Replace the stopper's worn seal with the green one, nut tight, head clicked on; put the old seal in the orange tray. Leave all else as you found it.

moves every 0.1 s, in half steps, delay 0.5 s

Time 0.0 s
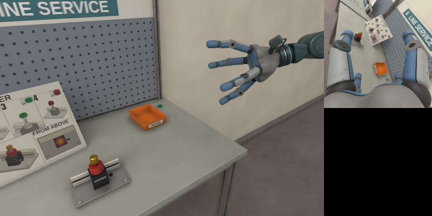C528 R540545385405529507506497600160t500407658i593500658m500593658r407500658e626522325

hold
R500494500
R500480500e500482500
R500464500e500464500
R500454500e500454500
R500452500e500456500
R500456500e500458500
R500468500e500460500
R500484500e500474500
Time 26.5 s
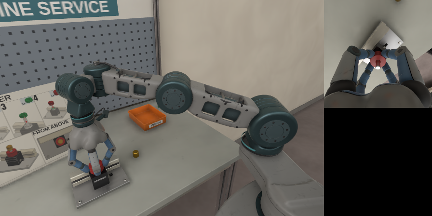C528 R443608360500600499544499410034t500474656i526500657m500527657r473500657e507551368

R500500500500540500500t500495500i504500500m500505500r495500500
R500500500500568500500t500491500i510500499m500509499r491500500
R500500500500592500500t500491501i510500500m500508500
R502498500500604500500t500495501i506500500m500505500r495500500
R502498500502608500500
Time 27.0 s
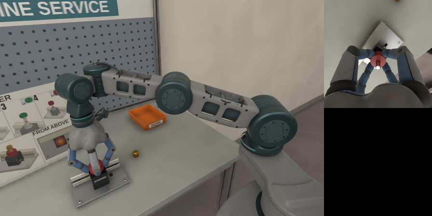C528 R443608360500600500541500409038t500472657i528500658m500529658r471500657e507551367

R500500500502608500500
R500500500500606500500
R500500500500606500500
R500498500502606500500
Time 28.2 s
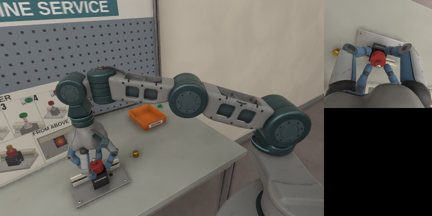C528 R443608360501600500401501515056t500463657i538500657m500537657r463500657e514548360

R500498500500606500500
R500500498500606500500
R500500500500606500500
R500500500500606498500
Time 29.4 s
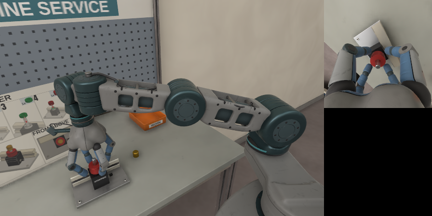C528 R443607360500600499582500557056t500463657i538500657m500537657r463500657e509552353

hold
hold
R500500500502496500500t500511500i489500500m500489500r510500500
R500500500502492500500t500512500i488500500m500488500r511500500
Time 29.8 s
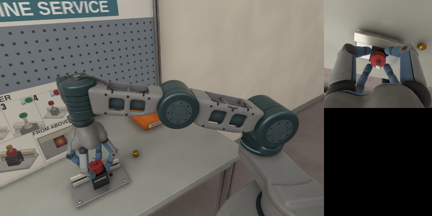C528 R443608360500600499599500486056t500463657i538500657m500537657r463500657e504552351

R500500500500478500500t500512500i488500500m500488500r511500500
R500500500498458500500t500504498i494500498m500494498r505500498
R502500500500430500500t500514492i478500489m500476488r522500489
R502500500500406500500t500525485i463500477m500461475r537500477
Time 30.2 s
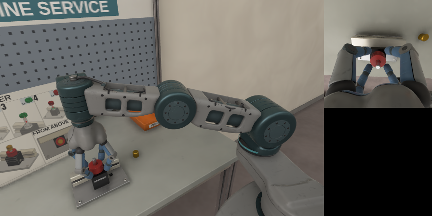C528 R443608360500600500598500482055t500463657i538500657m500537657r463500657e504552350

R502498500500394500500t500529483i458500471m500456469r542500471
R502496500498392502500t500529483i458500471m500456469r542500471
R502496500498392502500i458500470r542500471
R502496502498392502500
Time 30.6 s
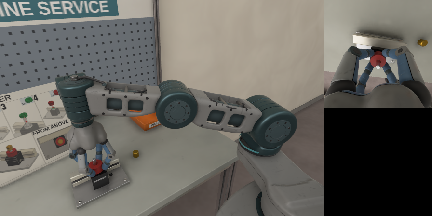C528 R442608360500600500600500505038t500473658i528500658m500529658r471500657e506552351

R502496502498394500500
R502496502498394500500
R502496502498392500500
R501496504498392502500
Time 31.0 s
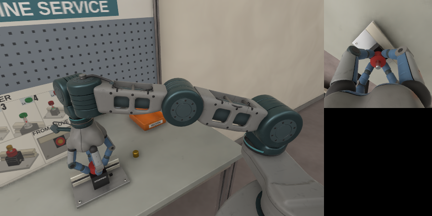C528 R443608359500600500568500573034t500474656i526500657m500527657r473500656e510552353

R501496504498392502500
R499496504498392500500
R499496504500394500500
R499496504500394500500
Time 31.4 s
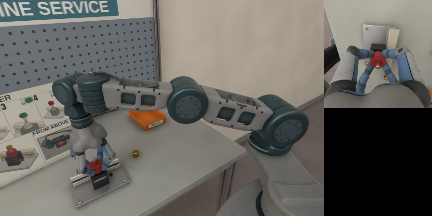C528 R443608359501600500496500600034t500474656i526500656m500527657r473500656e513551356

R500496502500392500500e497500494
R498496502500392500500
R498496502500392500500
R498496502500392500500
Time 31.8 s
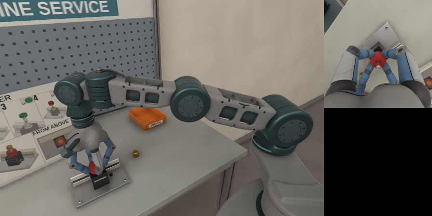C528 R443608359500600500426500567034t500474656i526500656m500527657r473500656e514553359

R498496502498394500500
R498496502500394500500
R498496500500392500500m500456468
R498496500500392500500
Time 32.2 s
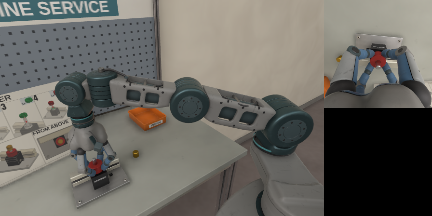C528 R443608359500600500400500494034t500474656i526500656m500527657r473500656e514553360

R498496500500392500500
R498496500500392500500
R498496500500394500500
R500496500500400500500
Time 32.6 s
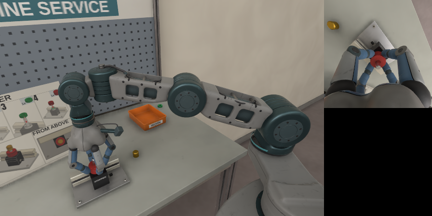C528 R443608360500600500434500425034t500474656i526500656m500527657r473500656e513552364

R500496500500436500500
hold
hold
hold
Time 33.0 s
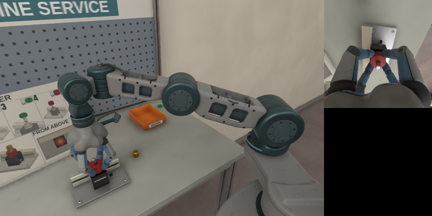C528 R443608360500600500508500400034t500474656i526500656m500527657r473500656e509552367

hold
R500496498
R500492498
hold
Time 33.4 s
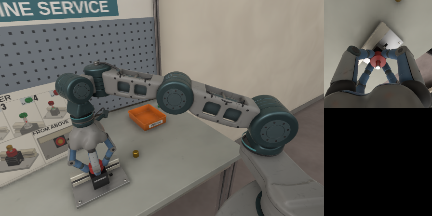C528 R443608360500600500544500410034t500474656i526500656m500527657r473500656e507552367

hold
R502498500500500500500
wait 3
R500496498500502500500t500525486i462500474m499459472r539500474
R500492500500508500500t500512495i481500491m500479490r519500491
R500492500502522500500t500499500i501500500m500501500r499500500
R500492500502542500500t500497500i503500500m500503500r497500500
R500494500500570500500t500496500i504500500m500504500r496500500
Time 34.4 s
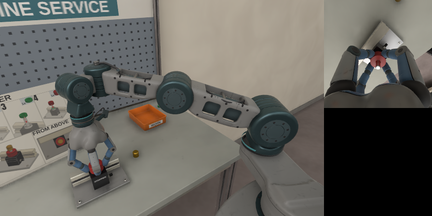C528 R443608360500600500544499410034t500474656i526500656m500527657r473500656e507551367

R502498500500594500500t500492500i508500500m500507500r492500500
R500500498500606500500t500492501i509500500m500507500
R500500500500608500500i506500500m500505500r495500501
R500500500502606500500
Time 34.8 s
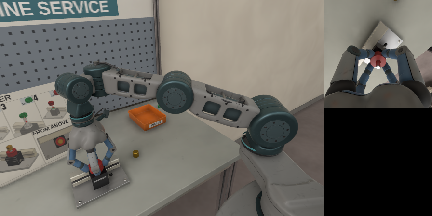C528 R443607360501600500533500406038t500473656i528500657m500529657r471500657e508551367

R502502500502606500500r499500501
R502500498500606500500
R500498500500606500500
R500500500500606500500
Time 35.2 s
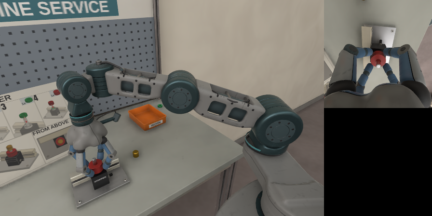C528 R442607360500600499465500406053t500464657i536500657m500536657r464500657e511550365

R498500500502606500500
R500498500502606500500
R498498500502608500500
R500500500500608500500
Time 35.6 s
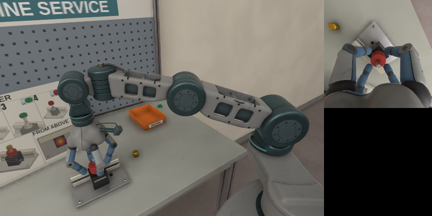C528 R443607360500600499409500459055t500463657i537500657m500537657r463500658e514549362

R500500500500606500500
R500502500500606500500
R500502500502606500500
R500500500502606500500
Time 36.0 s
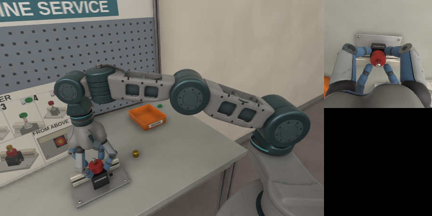C528 R443607360500600500407500536055t500463657i537500657m500537657r463500658e514550359

R500500500502606500500e477494479
R500500500500606500500
R500500498500606498500
R500500500502606498500
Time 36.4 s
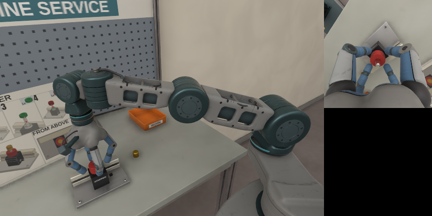C528 R443607360500600499461501592055t500463657i537500657m500537657r463500658e512552355

R500500500502606498500
R500500500502606498500e485498492
R500500500500606498500
R502500500500606498500e496498499
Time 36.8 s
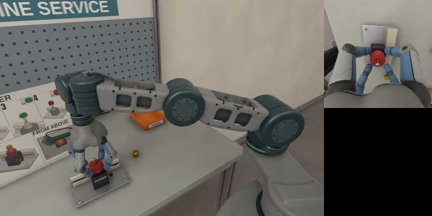C528 R443607360499600499538501593055t500463657i537500657m500537657r463500658e508552352

R498500498500600498500e502496500
R502500500502564500500
hold
R500500500500502500500
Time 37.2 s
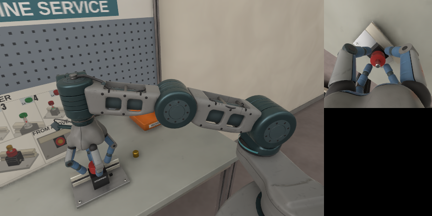C528 R443607360500600500592500538055t500463657i537500657m500537657r463500658e503551350

hold
hold
hold
hold
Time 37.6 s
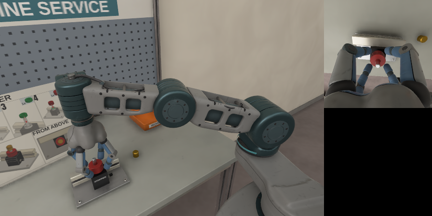C528 R443607360500600500598500481055t500463657i537500657m500537657r463500658e504551350

R500502500
R500504500
hold
R500500500
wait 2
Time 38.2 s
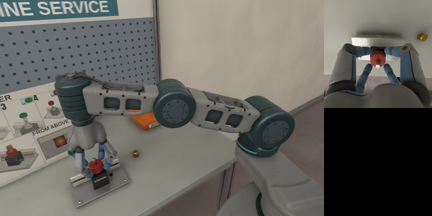C528 R443607360500600500598500482055t500463657i537500657m500537657r463500658e504551350

R500500500500498500500t500511500i489500500m500488500r512500500
R500500500500494500500
R500500500500478500500t500512500i489500500m500488500r512500499
R500500500500458500500t500505500i496500500m500499500r503500500
R500500500500430500500t500506497i492500496m500489495r511500495
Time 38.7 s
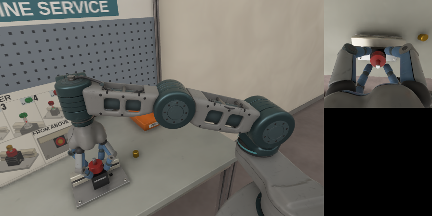C528 R443607360500600500598500482055t500463657i537500657m500537657r463500658e504551350

R502500500500406500500t500517491i474500487m500471485r529500485
R502498500500394500500t500527484i460500474m500457472r542500472
R502498502498392502500t500529482i458500471m500455469r544500469
R502498502498392502500t500529482i457500470m500454467r545500468
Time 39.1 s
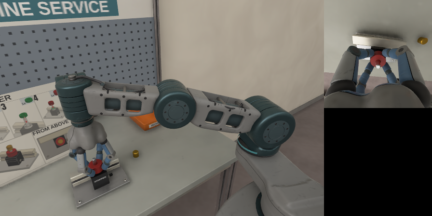C528 R442607359500600500600500498038t500473658i529500658m500530659r471500658e504551351

R502496502498392502500t500529482
R500496502498392500500i457500470r545500468
R500496502498392502500
R500496502498392502500
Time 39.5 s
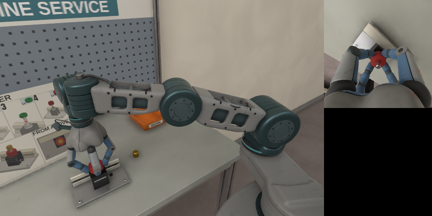C528 R443608359501600500576499565034t500475656i527500656m500528657r473500657e509551352

R500496502498392502500
R500496502498392500500
R500496502498392500500
R498496502498392500500
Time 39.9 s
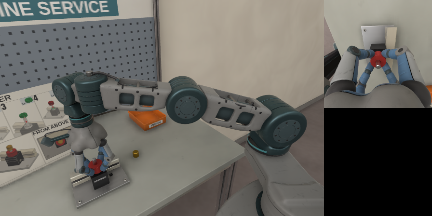C528 R443608359501600500506500600034t500475656i526500656m500528657r473500657e512551355

R497496504500392500500
R498496502500392500500
R498496502498394500500
R498496502498394500500
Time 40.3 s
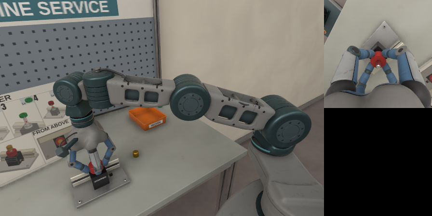C528 R443607359500600500433500575034t500475656i526500656m500528657r473500657e514550358

R498496500498392500500
R498496500500392500500
R498496500500392500500
R498496500500392500500
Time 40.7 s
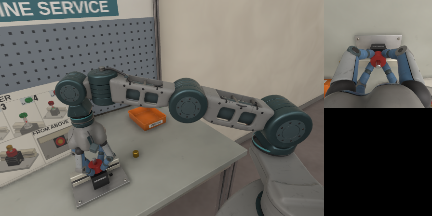C528 R443607360500600500400500505034t500474656i527500656m500527657r474500657e514552361

R498496500498392500500
R498496500500394500500
R500496498500394500500
R500496498500392500500
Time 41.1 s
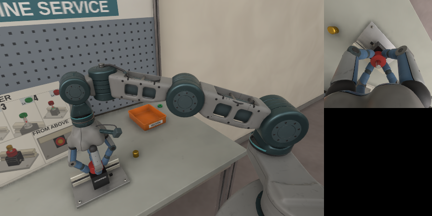C528 R443607360500600500427500432034t500474656i527500656m500527657r474500657e512552364

R500496498500400498500
R500496498502438500500
R500496498502476500500
hold
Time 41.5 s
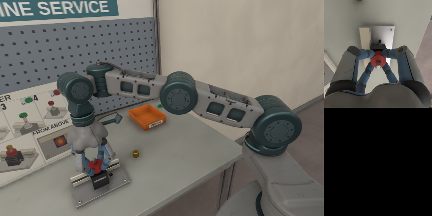C528 R443607360499600499497499400034t500474656i526500656m500527657r473500657e508551367

hold
R502496498500504500500t500522488i465501479m500463477r536501478
R502496498500510500500t500508497i487500495m500486495r513500495
R500496498500524500500t500499500i501500500m500501500r499500500
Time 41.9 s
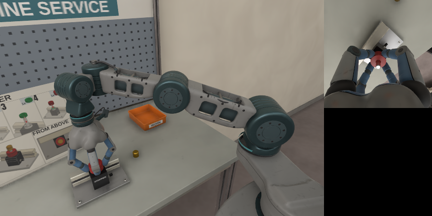C528 R442607360500600500544500410034t500474656i527500656m500527657r473500657e505551368

R500496500502544500500t500497500i503500500m500503500r497500500
R500498498502572500500t500496500i505500500m500505500r495500500
R502500498500596500500t500491500i509500500m500508499r490500499
R502500500500606500500t500490501i509500500
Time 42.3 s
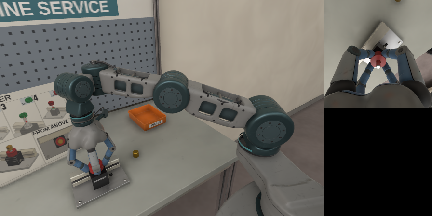C528 R443607360500600499542499409035t500474656i527500657m500528657r473500657e505551368

R500500502500608500500t500493501i505500500m500505500r495500500
R500500500500608500500t500498500
R500500500500608500500t500501500
R500500500502606500500t500501500
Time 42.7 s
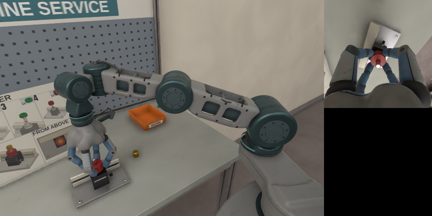C528 R443607359500600500495500400046t500468657i532500657m500533657r468500657e508551367

R500500500502606500500
R500500500500606500500
R500498502500606500500
R500498500502606500500
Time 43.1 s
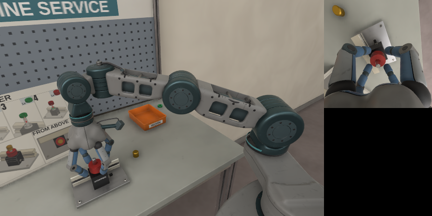C528 R443607359500600499425500434057t500462657i538500657m500538657r462500657e512550365

R500498498502606500500e505510491
R500498498500606500500e502504502
R500500502500606500500
R500502502500604500500
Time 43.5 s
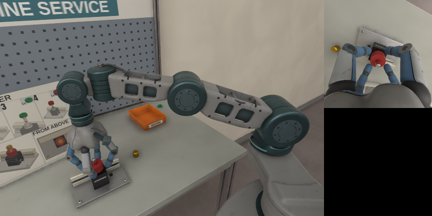C528 R443607360501600499400501507056t500463657i538500657m500538657r463500657e514549362

R500500498500600500500
R500498500500600500500e495524477
R500500502500604500500
R500502498500606500500
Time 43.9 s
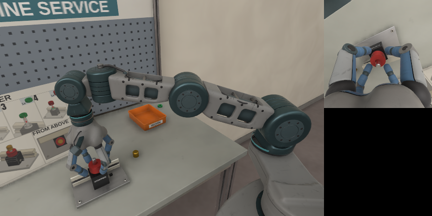C528 R443607360500600500435500576056t500463657i538500657m500538657r463500657e514550360

R500500500502606500500
R500500500502606500500
R500500498502606498500
R500502500502606498500
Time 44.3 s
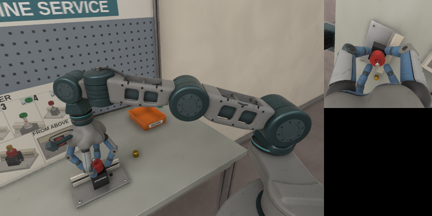C528 R443607360500600499505501600056t500463657i538500657m500538657r463500657e513553357

R500500500502606498500
R500500500502606500500
R500500500500604500500
R500500500500572498500
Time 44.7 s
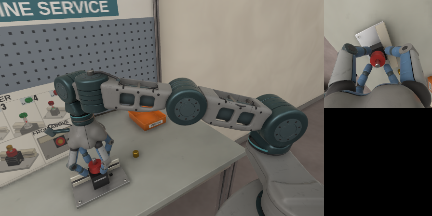C528 R443607360500600499575501567056t500463657i538500657m500538657r463500657e510552354

hold
hold
hold
Rt500509500i491500500m500491500r509500500
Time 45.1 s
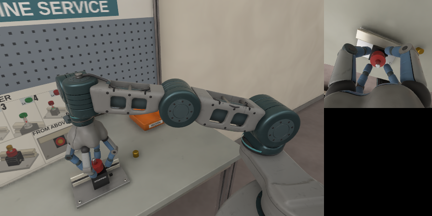C528 R443607360499600499600501494056t500463657i538500657m500538657r463500657e506552351

R500500500500492500500t500512500i489500500m500488500r512500500
R500500500500476500500t500512500i489500500m500488500r512500500
R500500500500458500500t500503499i495500499m500495499r505500499
R500500500500432500500t500514493i479500490m500478489r522500489
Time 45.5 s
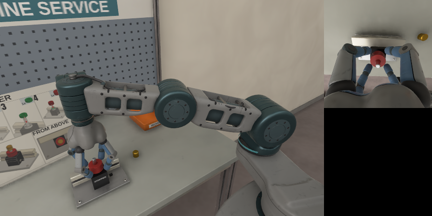C528 R443607360500600500598500482056t500463657i538500657m500538657r463500657e504551351

R502500500500408500500t500525485i463500477m500462476r538500476
R502498500500396502500t500530482i457500470m500455468r544500468
R500498502498394502500
R500496502498394502500
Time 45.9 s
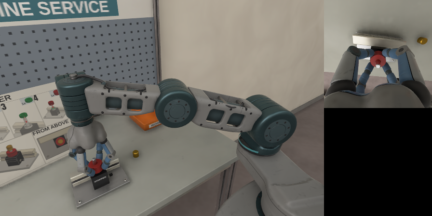C528 R443607359500600500600500498038t500472658i529500658m500529658r471500658e505551351

R500496502498394502500
R500496502500394502500
R500496502500394502500
R500496502498394500500
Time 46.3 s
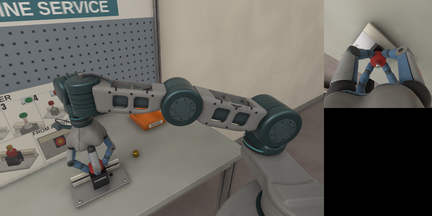C528 R443607359501600500576499565034t500474656i527500656m500527657r473500657e509551353

R500496502498394500500
R500496502498394500500
R500496502498394502500e505514509
R500496502498394500500
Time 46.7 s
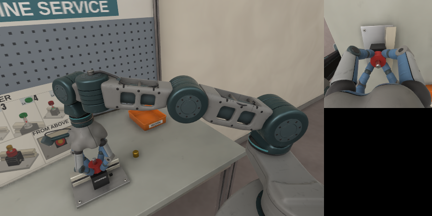C528 R443607359500600501508499600034t500474656i527500656m500527657r473500657e513550355

R498496502498396500500e496520503
R498496502500400500500
R498496502500404500500e499492524
R498496502500404500500
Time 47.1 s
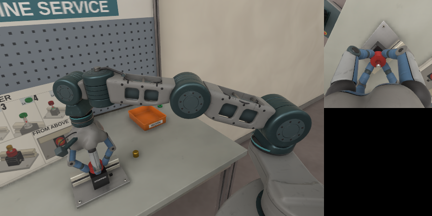C528 R443607359500600500435500576034t500474656i527500656m500527657r474500657e514550358

R498498500500400500500
R498496500498396500500
R498496500498394500500
R498496500500394500500
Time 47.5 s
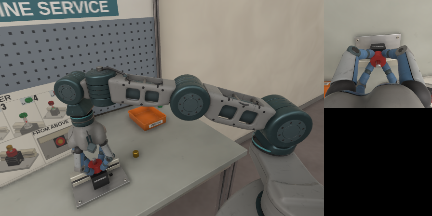C528 R443607360500600500401500512034t500474656i527500656m500527657r474500657e514551360

R500496500500394500500
R500496500500394500500
R500494500500394500500
R500494500500394500500
